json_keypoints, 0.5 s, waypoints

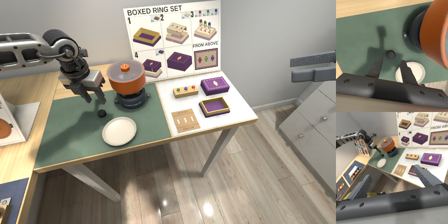R 388 -266 291, 38 80 -46, 80 -54 -28, 110. L 489 261 83, 8 -1 -100, -12 -99 0, 44. Base. Camera 116 1 483, 62 1 -78, 1 -100 0
{"right": {"points": [342.5, -362.2, 346.7, 336.4, -230.9, 309.8, 439.7, -300.8, 273.2]}, "left": {"points": [479.4, 262.5, 202.7, 485.0, 229.2, 83.2, 492.6, 292.7, 82.9]}, "base": [0.0, 0.0, 0.000]}

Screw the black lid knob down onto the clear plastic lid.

{"right": {"points": [342.4, -362.3, 346.7, 336.2, -231.0, 309.8, 439.6, -300.8, 273.2]}, "left": {"points": [485.1, 264.2, 132.8, 482.7, 232.1, 12.9, 487.7, 295.8, 12.7]}, "base": [-0.1, 0.0, 0.000]}
